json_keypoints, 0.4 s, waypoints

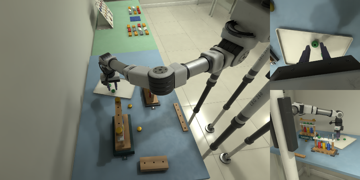R 798 -156 838, 0 -1 -100, 100 1 0, 34. Base. Camera 706 490 1521, -5 -66 -75, -99 12 -4
{"arm": {"points": [798.4, -154.2, 958.0, 771.6, -156.0, 838.0, 825.1, -155.7, 838.0]}, "base": [0.0, 0.0, 0.000]}

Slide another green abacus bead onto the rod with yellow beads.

{"arm": {"points": [798.6, -154.4, 940.3, 771.8, -156.4, 820.3, 825.3, -155.8, 820.3]}}
